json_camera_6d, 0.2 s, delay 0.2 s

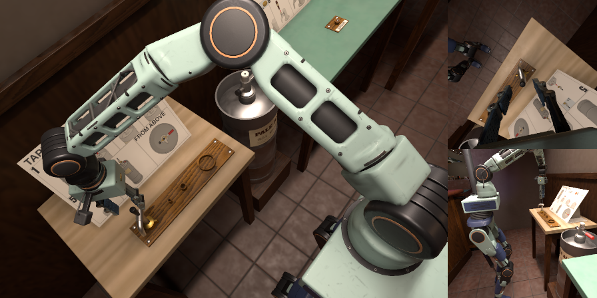R -244 142 769, 11 49 87, -98 21 1, 56. Base. Camera 894, -12 -49 -86
{"arm": {"position": [-0.244, 0.142, 0.769], "rotation": [0.173, 0.849, -0.500, -0.978, 0.206, 0.011], "gripper": 0.056}, "base": [0.000, 0.000, 0.000]}

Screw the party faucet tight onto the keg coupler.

{"arm": {"position": [-0.237, 0.169, 0.821], "rotation": [0.172, 0.845, -0.507, -0.978, 0.208, 0.014], "gripper": 0.056}, "base": [0.000, 0.000, 0.000]}
